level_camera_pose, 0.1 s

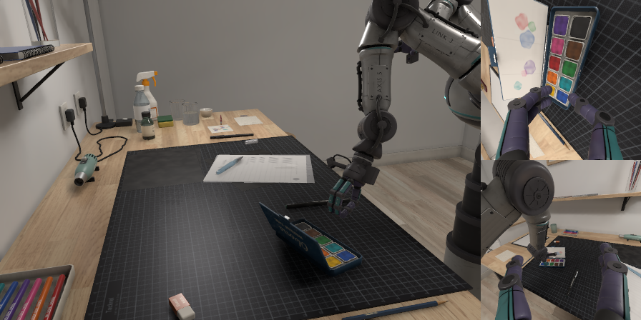R 345 79 901, -79 12 -61, -61 0 79, 83, tips 0 -50 96, 8 49 97, -8 49 97. L 174 344 641, -44 83 -33, 66 55 51, 18, tips 0 14 96, 8 -15 97, -8 -15 97. Camera 1161, -1 34 94, 100 4 0
R586520475421512439439500579083t500500500i500500500m500500500 L543586410456583467566555551018t500500500i500500500m500500500

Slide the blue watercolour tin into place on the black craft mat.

L545579410456583467566555551041t500513500i500487500m500488500
